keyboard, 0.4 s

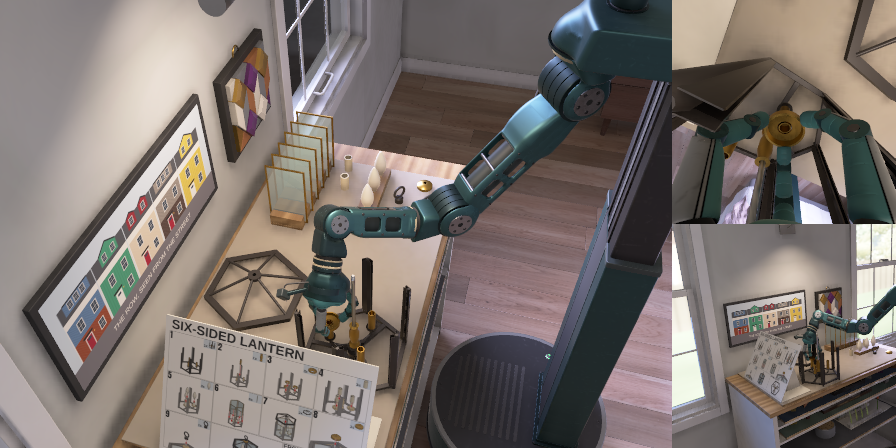R -50 1172 859, 0 100 -1, 26 0 97, 41, tips 0 -28 153, 25 15 152, -26 15 153. Base. Camera 2116, -2 71 70, 100 3 0

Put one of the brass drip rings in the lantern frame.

> f23 i1 x15 thumb 0 0 -1
